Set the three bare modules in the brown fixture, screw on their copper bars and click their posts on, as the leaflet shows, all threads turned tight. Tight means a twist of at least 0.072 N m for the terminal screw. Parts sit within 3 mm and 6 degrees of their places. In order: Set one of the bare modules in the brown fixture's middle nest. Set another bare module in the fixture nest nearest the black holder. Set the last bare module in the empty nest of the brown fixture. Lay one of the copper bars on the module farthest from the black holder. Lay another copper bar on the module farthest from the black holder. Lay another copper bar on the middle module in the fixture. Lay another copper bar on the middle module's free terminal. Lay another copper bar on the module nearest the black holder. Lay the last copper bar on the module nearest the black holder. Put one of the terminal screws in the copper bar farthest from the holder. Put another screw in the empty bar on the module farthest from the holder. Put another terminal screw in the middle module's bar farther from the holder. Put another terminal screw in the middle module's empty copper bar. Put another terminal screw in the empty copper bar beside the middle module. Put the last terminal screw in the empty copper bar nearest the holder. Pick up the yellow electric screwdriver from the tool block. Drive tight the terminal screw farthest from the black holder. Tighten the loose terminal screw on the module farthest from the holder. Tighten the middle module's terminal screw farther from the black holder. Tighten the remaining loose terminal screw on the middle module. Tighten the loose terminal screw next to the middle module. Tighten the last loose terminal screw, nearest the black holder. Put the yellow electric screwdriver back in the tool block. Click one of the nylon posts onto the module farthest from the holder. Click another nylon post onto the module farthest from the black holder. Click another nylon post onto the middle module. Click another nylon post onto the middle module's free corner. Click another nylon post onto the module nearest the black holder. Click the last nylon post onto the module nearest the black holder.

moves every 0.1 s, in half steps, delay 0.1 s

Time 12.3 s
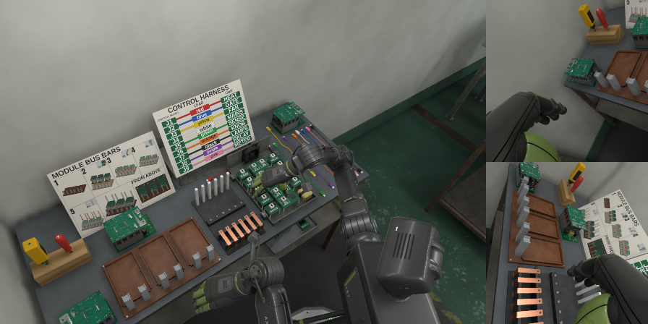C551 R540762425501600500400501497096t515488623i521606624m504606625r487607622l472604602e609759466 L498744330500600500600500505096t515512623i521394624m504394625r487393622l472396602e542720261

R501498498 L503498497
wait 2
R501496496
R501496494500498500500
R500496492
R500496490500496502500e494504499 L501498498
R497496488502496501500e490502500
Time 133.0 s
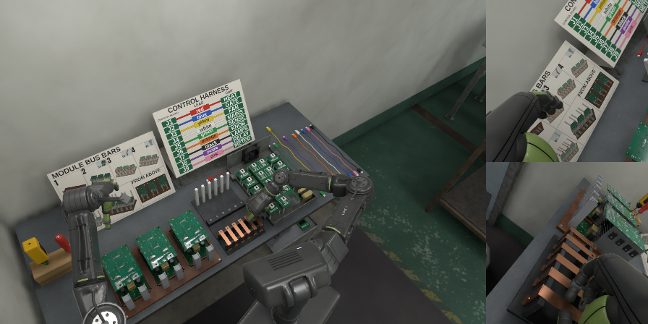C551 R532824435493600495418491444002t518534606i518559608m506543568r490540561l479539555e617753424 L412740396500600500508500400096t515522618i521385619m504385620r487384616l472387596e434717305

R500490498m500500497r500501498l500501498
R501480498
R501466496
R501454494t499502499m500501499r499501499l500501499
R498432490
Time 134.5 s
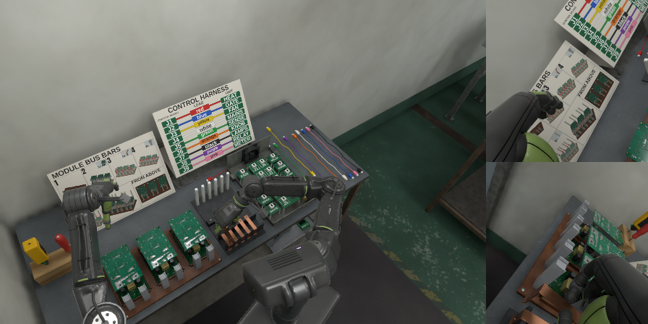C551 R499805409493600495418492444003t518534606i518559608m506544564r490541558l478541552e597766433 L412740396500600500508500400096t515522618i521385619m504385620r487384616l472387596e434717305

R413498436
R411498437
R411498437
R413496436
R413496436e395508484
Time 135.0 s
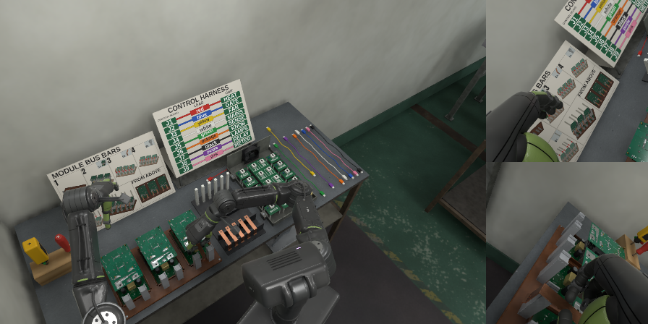C551 R474805393493600495418492444003t518534606i518559608m506544564r490541558l478541552e568775435 L412740396500600500508500400096t515522618i521385619m504385620r487384616l472387596e434717305

R413498436e398504477
R413498436e400504470
R413498438499500502500 L501498498
R413496438
R413496438
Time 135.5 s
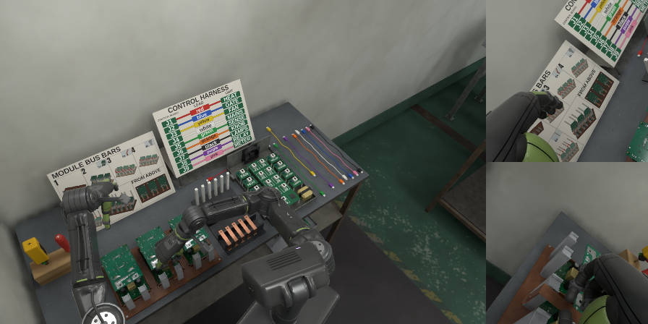C551 R448805374493600495418491444003t518534606i518559608m506544564r490541558l478541552e535777426 L412740396500600500508500400096t515522618i521385619m504385620r487384616l472387596e434717305

R413498438
R413498438
R416498442
R421498445
R429500451e438480437
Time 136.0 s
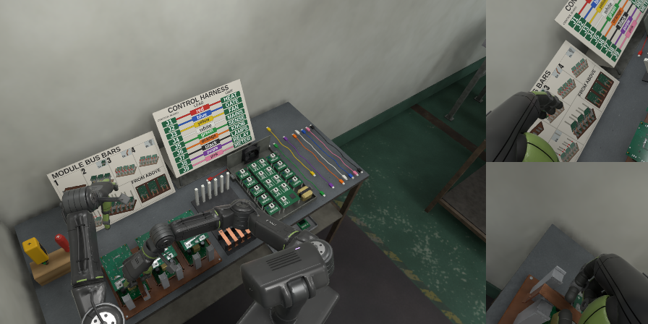C551 R426805359493600495418491443003t518534606i518559608m506544564r490541558l478541552e516775412 L412740396500600500508500400096t515522618i521385619m504385620r487384616l472387596e434717305

R449502467e457474457
R469504483e476476477
R486500495
hold
hold
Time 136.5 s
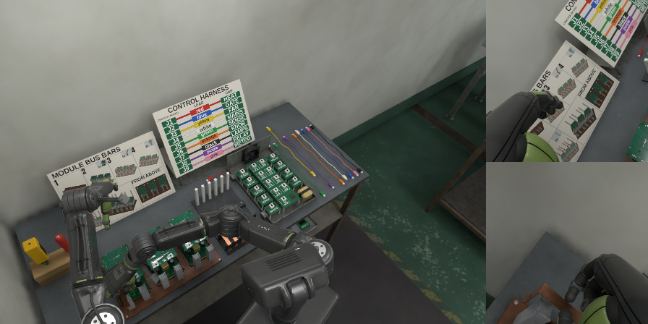C551 R416806353493600495418491443003t518534606i518559608m506544564r490541558l478541552e506769402 L412740396500600500508500400096t515522618i521385619m504385620r487384616l472387596e434717305

hold
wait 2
R505498503
R507498504
hold
hold
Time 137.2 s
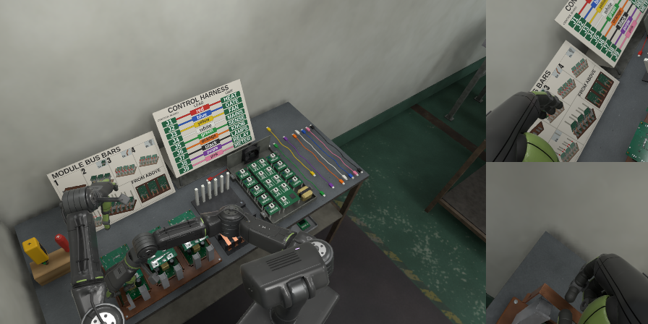C551 R416806353492600495418491444003t518534606i518559608m506544564r490541558l478541552e507770403 L412740396500600500508500400096t515522618i521385619m504385620r487384616l472387596e434717305

hold
R502502500500498500500t499503499i501495497r500501499
R500506502500494502500t499504498i501494496m500500499e498492500
R499508504500492502500i501493496m500501499l500501499e498490500
R498508509503490503500t499505498r500501499e498494499
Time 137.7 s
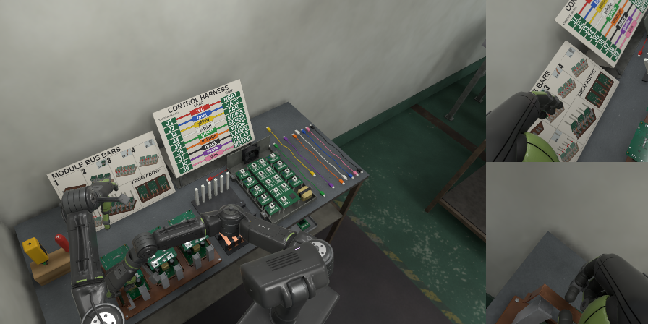C551 R416808354492600495420490441003t518534606i518558608m506545564r490542557l478541552e507768403 L412740396500600500508500400096t515522618i521385619m504385620r487384616l472387596e434717305

R499512506503490503500e498496499
R499510506500492502500m500500499r500501499e497500497
R499510506e497498497
R499510504e500496498
R499508504500500502500e498492500
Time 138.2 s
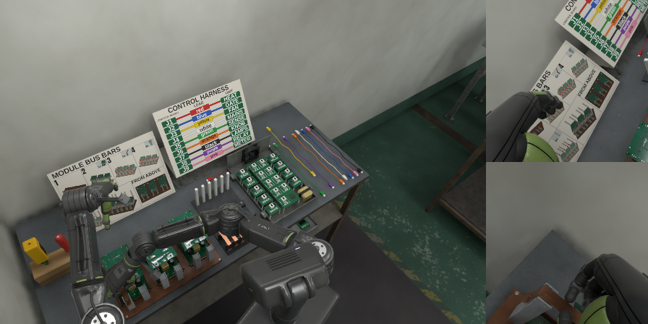C551 R415811355491599495424490436003t517533607i518558607m506545563r490543556l478542551e506767403 L412740396500600500508500400096t515522618i521385619m504385620r487384616l472387596e434717305

R501506504t499504498i501496498e498496500
Rt499501500i500499500e498500499
Rt500499500i500501500
R501504504t500496501i500503500
Rt499494502i499505500
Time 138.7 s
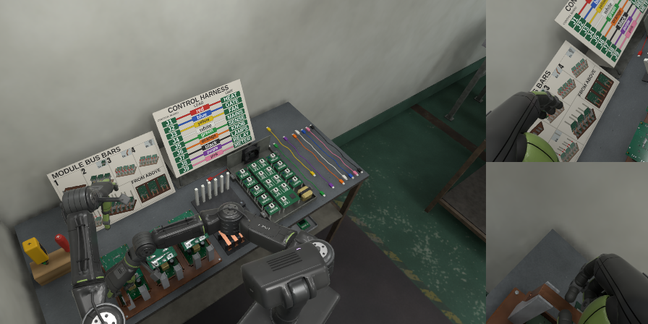C551 R414812356490599496424490436005t518532606i518559607m506545563r490543556l478542551e506766403 L412740396500600500508500400096t515522618i521385619m504385620r487384616l472387596e434717305

Rt499493500i499508500m500499505r500498503l501498503
Rt500496500i499506500m500499506r500499503l500499503
Rt500498499m500500507r500498507l500499504
Rm500500506r500500504l500499502
Rt499500499m500500505r500500504l501498504
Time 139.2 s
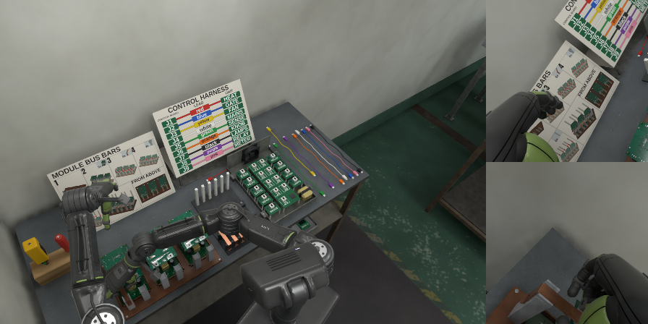C551 R414812356490599496424490436014t518527607i517567607m506544569r490541561l478541555e506767403 L412740396500600500508500400096t515522618i521385619m504385620r487384616l472387596e434717305

Rm500499504r500500502
Rr500500502l501499504
Rt499500500l500500502
R502496500t499501500r500499501
R502484500r500499501e496488499
R507472502e500476508
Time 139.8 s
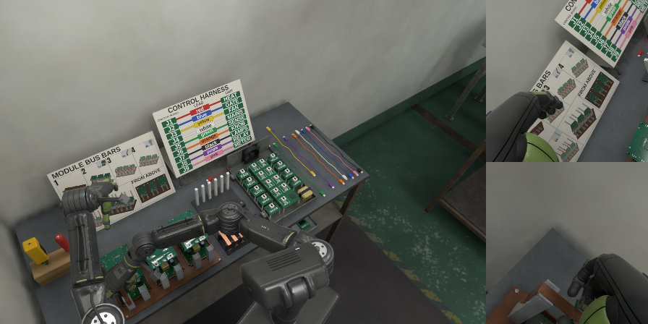C551 R414812356490599496424490436013t517527606i517567607m507543574r490541565l479539559e506766403 L412740396500600500508500400096t515522618i521385619m504385620r487384616l472387596e434717305

R527466516r500500501
R551470531t501500500
R573480546500502500500
R586492558
R591498561500502498500
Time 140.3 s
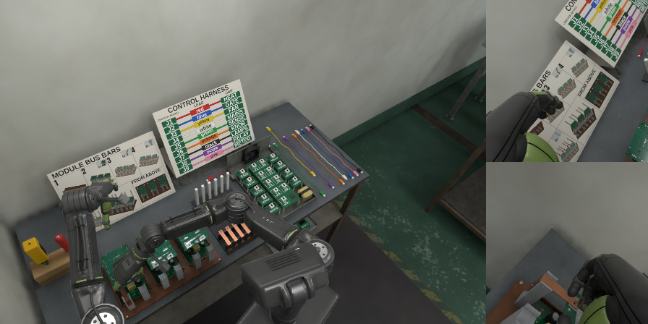C551 R426806364490599496423490437012t517528606i517567607m506543574r490540566l478539559e518763418 L412740396500600500508500400096t515522618i521385619m504385620r487384616l472387596e434717305

R592500560e583498564
R592498558500502498500
R592498560
R591500561498502499500
R591500561497502497500
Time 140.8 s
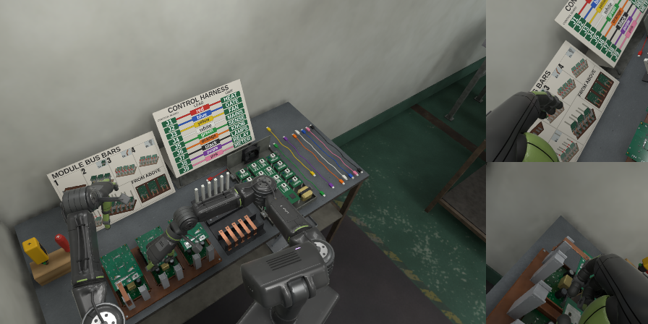C551 R448806378490599496422490438012t518528606i517567607m506543574r490540566l478539559e537763431 L412740396500600500508500400096t515522618i521385619m504385620r487384616l472387596e434717305

R591500561499502496500
R591500561e598492522
R592500560500502498500e605488516
R590498559
R590500559500502498500
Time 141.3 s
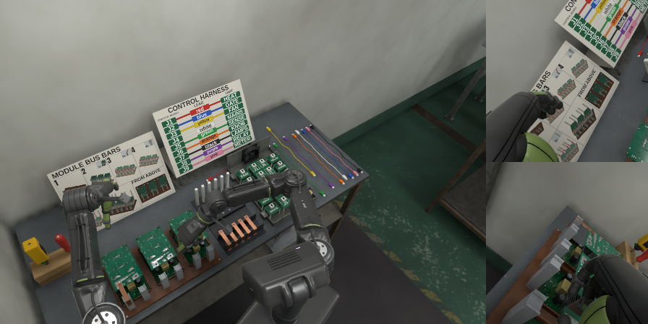C551 R472806395491599495421490440012t518528606i517567607m506543574r490540566l478539559e565762438 L412740396500600500508500400096t515522618i521385619m504385620r487384616l472387596e434717305

R588500559500502498500
R588500559500502498500
R588502559500502498500
R588508559
R587516562
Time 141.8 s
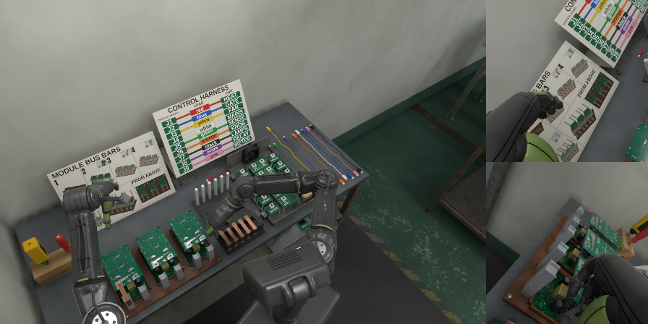C551 R496806412492600495419490442012t518528606i517567607m506543574r490540566l478539559e593760436 L412740396500600500508500400096t515522618i521385619m504385620r487384616l472387596e434717305

R585522562
R582526559
R577526556501502498500
R569524547
R548522521
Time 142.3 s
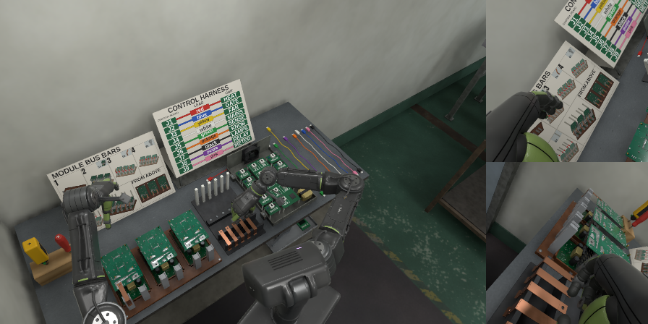C551 R519813429492600495419491443012t518528606i517567607m506543574r490540566l478539559e612755428 L412740397500600500508500400096t515522618i521385619m504385620r487384616l472387596e434717305

R526518498
R510508491
R503500495
hold
hold
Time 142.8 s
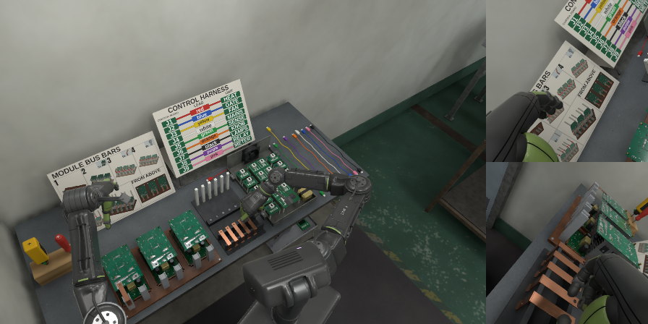C551 R526817431493600495419491443012t518528606i517567607m506543574r490540566l478539559e616753425 L412740396500600500508500400096t515522618i521385619m504385620r487384616l472387596e434717305

hold
hold
R499498494
hold
R499498494
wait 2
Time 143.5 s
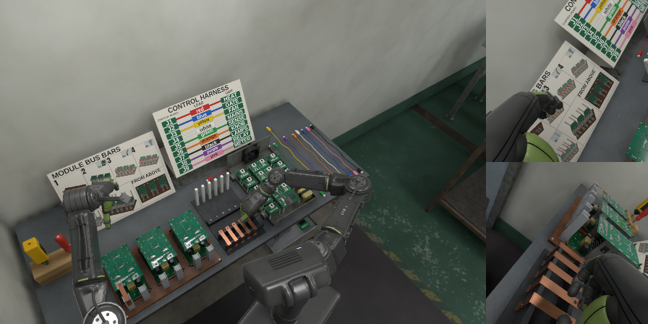C551 R526817431493600495418491443012t518528606i517567607m506543574r490540566l478539559e616753425 L412740396500600500508500400096t515522618i521385619m504385620r487384616l472387596e434717305

hold
R500506500
R502516500
R502522500
R500522498
R498518499
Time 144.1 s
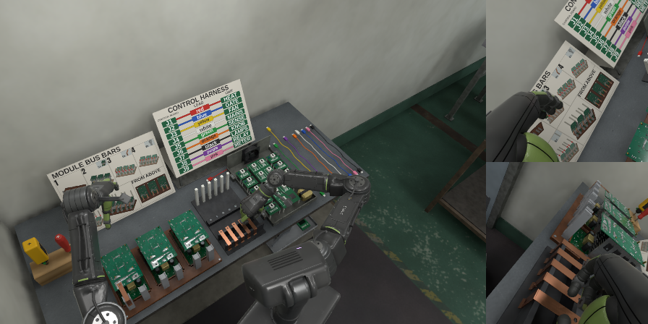C551 R526821431493600495419491443012t518528606i517567607m506543574r490540566l478539559e615754426 L412740396500600500508500400096t515522618i521385619m504385620r487384616l472387596e434717305

R499514496
R499508496
hold
hold
Rt500504501i500496501
hold
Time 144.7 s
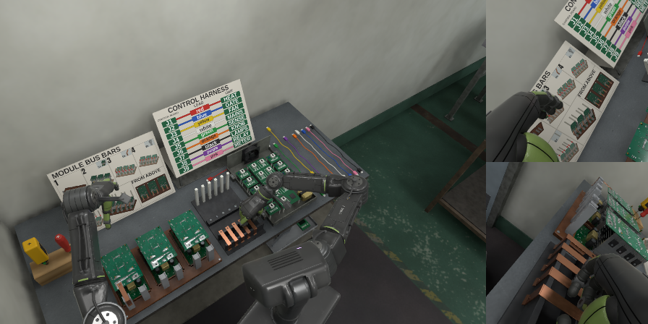C551 R526824431493600495419491443012t518528606i517567607m506543574r490540566l478539559e614755426 L412740396500600500508500400096t515522618i521385619m504385620r487384616l472387596e434717305

Rt500504500i501496500
Rt500503500i501495500
Ri501495500
Ri500495500
Ri499500500
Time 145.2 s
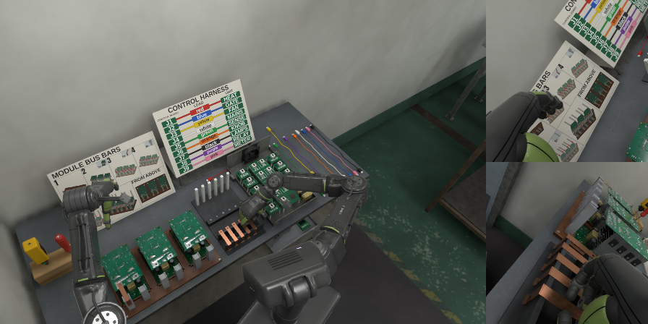C551 R526824431493600495419491443004t518533607i518560608m507543574r490540566l478539559e614755426 L412740396500600500508500400096t515522618i521385619m504385620r487384616l472387596e434717305

Rt500500499i500498499r500500499
Rt501502498i501497498m500500497r500500497l501500498
hold
Rt501504498i501496498m500500497r500500497l501501497
Rt500503499m500500497r500500497
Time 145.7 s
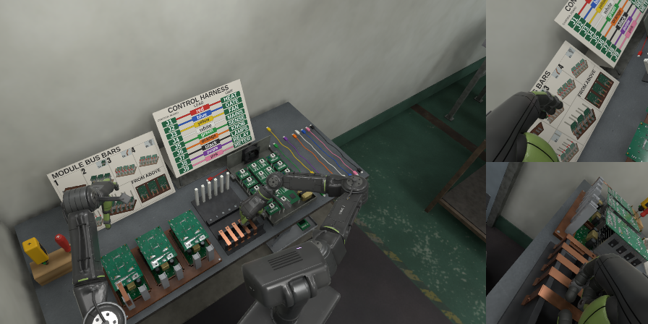C551 R526824431493600495418491443002t518534605i519559608m507543571r490540563l479539557e614755426 L412740396500600500508500400096t515522618i521385619m504385620r487384616l472387596e434717305

Rm500500497l500500498
Rm500500497r500500497l500500498
R501490498i500495498m500500497l500500498
R501480498
R499466496m500501497r500501498l500501498
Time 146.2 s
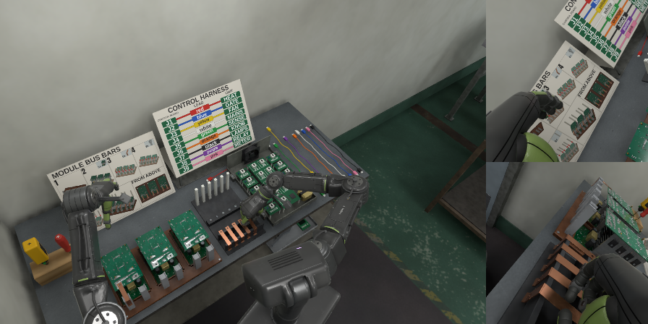C551 R526823431493600495419491443002t518534606i518558608m507543567r490540560l479540554e614755426 L412740397500600500508500400096t515522618i521385619m504385620r487384616l472387596e434717305

R499452494
R498430492
R488418484t499502499i501496498r500501499l500501499
R459440465
R428470447e452516532
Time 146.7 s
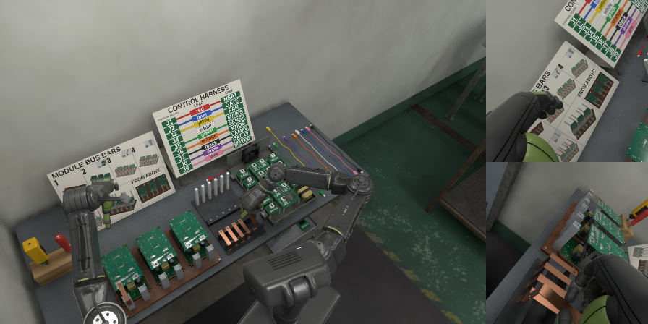C551 R522806427493600495418491443003t518534606i518558608m507544565r490542558l478541552e615753426 L412740396500600500508500400096t515522618i521385619m504385620r487384616l472387596e434717305

R413490438e435522536
R409494435e424524537
R412498435e420520534
R412498435
R414496434
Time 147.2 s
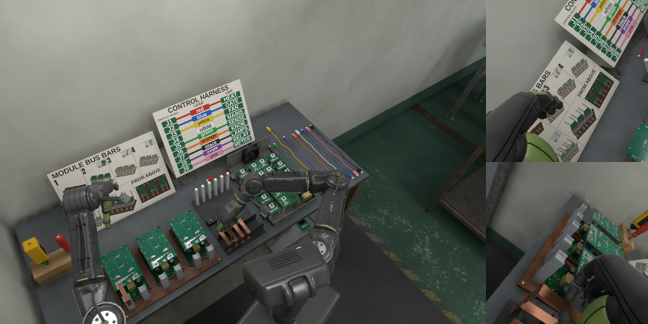C551 R498805411493600495419492443003t518534606i519558608m507544565r490542558l478541552e594758436 L412740397500600500508500400096t515522618i521385619m504385620r487384616l472387596e434717305

R414496434
R413498436
R412498435
R412496435e393508499
R413496436e395504492
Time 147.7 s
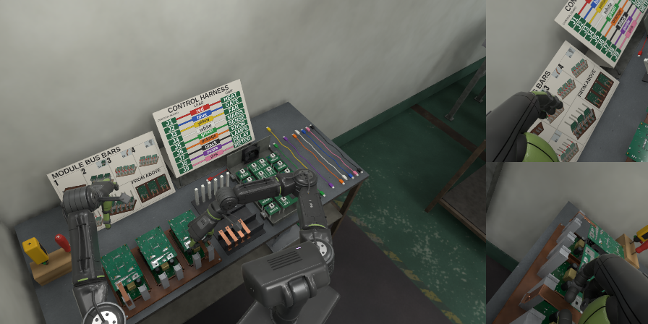C551 R474805394493600495419492443003t518534606i519558608m507544565r490542558l478541552e566763438 L412740397500600500508500400096t515522618i521385619m504385620r487384616l472387596e434717305

R413498436499500502500e395504484
R415498436
R415498436
R412496435
R413498436
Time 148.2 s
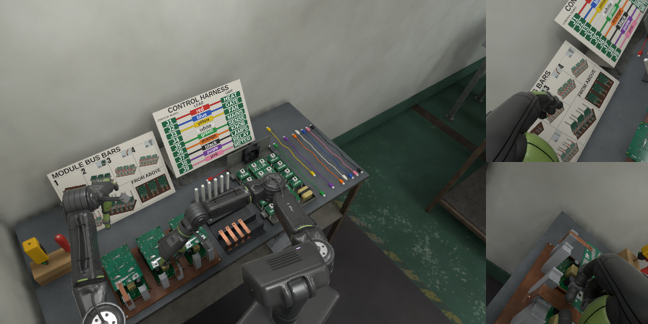C551 R450805377493600494419491443003t518534606i519558608m507544565r490542558l478541552e538764431 L412740396500600500508500400096t515522618i521385619m504385620r487384616l472387596e434717305

R415498438e407496448
R421498443e417494446
R428498447e427496445
R448502465
R469504481
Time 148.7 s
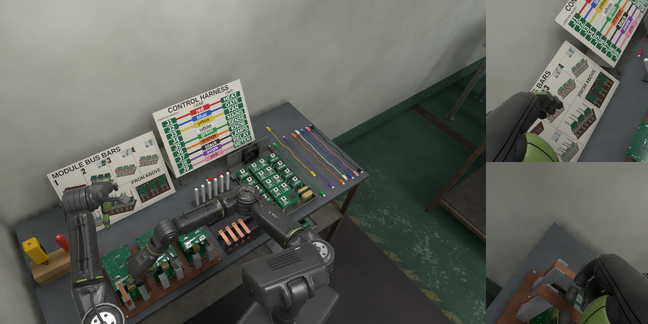C551 R429806362493600495419491442003t518534606i519558608m507544565r490542558l478541552e517763417 L412740396500600500508500400096t515522618i521385619m504385620r487384616l472387596e434717305

R488502495
hold
hold
hold
R502498500
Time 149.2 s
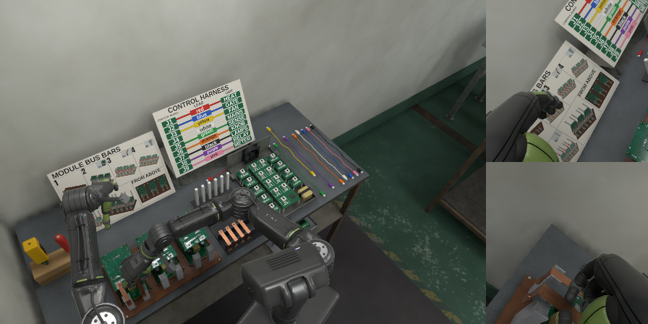C551 R427806362492600495419491443003t518534606i519558608m507544565r490542558l478541552e516763416 L412740396500600500508500400096t515522618i521385619m504385620r487384616l472387596e434717305

hold
R502502501502498500500
R501506504504496501500m500500501r499500501l501499501
R501512506504494501500m500500502
R499514506506492501500
R499516506506494501500r500500501l500500501
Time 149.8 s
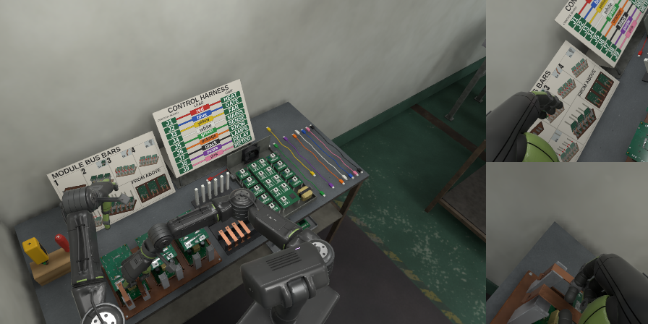C551 R427808363492600497421492440003t518534606i519558608m507544566r490542558l479540553e516764416 L412740396500600500508500400096t515522618i521385619m504385620r487384616l472387596e434717305

R499514506
R499512506500498502500
R501508504
R501504504t499501500i500498499
Rt499500500i500500501
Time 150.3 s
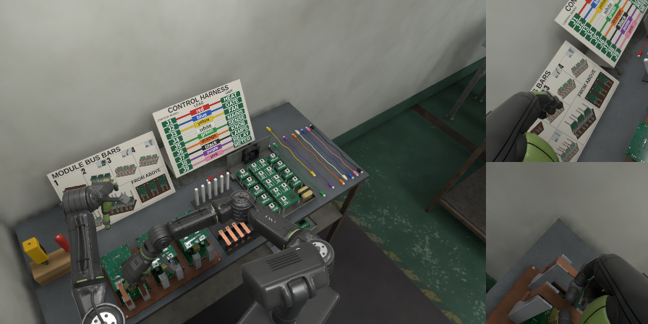C551 R426812364491600499423493437003t518534606i519558608m507544566r490542559l478541554e515766415 L412740396500600500508500400096t515522618i521385619m504385620r487384616l472387596e434717305

Rt500498500i500502500
Rt500495501i500505500
Rt499492502i499509500m500500502r500499502l500500501
Rt499495501i499507500m500499505r500498503l500500502
Rt499498500i499504500m500500505r500498503l500500503
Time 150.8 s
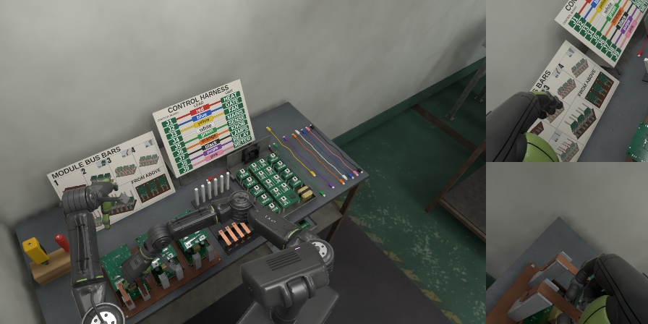C551 R426812364492600499422493437012t518528607i518565608m507544567r490541560l478541554e516766415 L411740396500600500508500400096t515522618i521385619m504385620r487384616l472387596e434717305

Rt500501499m500500505r500499503l500500502
Rl500500502
R502498500m500500502r500500502
Rr500500502
Rl501500501
Rr500501502
hold
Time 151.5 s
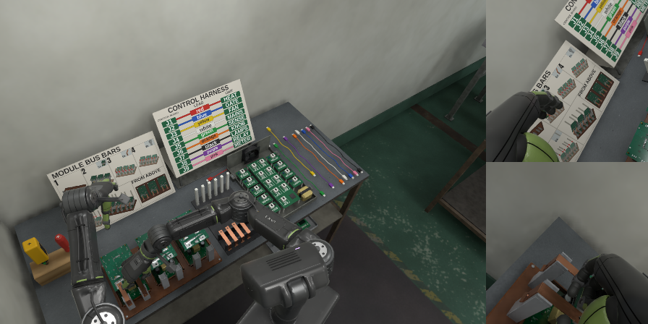C551 R426812364492600499422493437013t518528606i517567608m507544574r490540566l479540558e515766415 L412740396500600500508500400096t515522618i521385619m504385620r487384616l472387596e434717305

Rl500499501
R506498501m500500501
hold
hold
hold
R502484500
